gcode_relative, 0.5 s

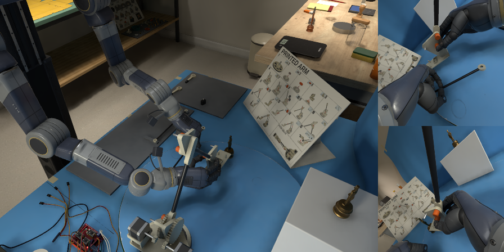R 643 30 118, 7 98 -19, 100 -7 2, 27, tips 14 25 125, 19 67 125, 4 68 126, -12 67 122, -27 69 109. L 534 92 61, 1 2 -100, -100 -6 -2, 0, tips 17 -37 106, 20 -53 108, 7 -45 63, -11 -42 56, -22 -42 51. Base. Camera 902 -576 816, -37 67 -65, 88 48 -1

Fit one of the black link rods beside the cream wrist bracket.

T1 G91 G1 X0.0 Y0.0 Z0.0 A0.0 B0.0 C0.0 S12.3
T1 M100 (middle) -0.1 -1.3 -1.1
T2 G91 G1 X5.4 Y-12.8 Z30.6 A11.2 B-4.8 C-13.9 S0.0
